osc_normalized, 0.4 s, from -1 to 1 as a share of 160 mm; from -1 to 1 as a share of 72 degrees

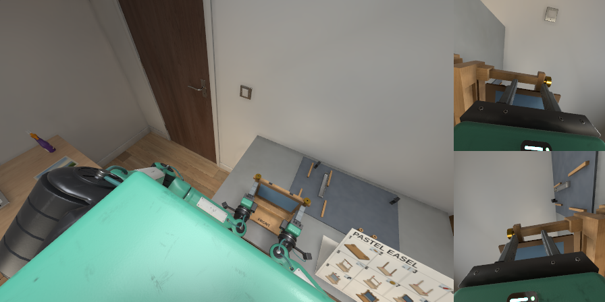R 511 -92 207, 100 -7 2, 2 1 -100, 50. L 509 126 208, 100 6 2, -2 -1 100, 50. Base. Head 32 50. Camera 119 41 934, 54 34 -77, 53 -85 0

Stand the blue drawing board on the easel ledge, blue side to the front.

[0.028, 0.001, -0.041, -0.004, 0.001, 0.000, 0.09, 0.031, 0.003, -0.046, -0.004, 0.003, -0.001, 0.09, 0.000, 0.000, 0.000, 0.000, 0.000]
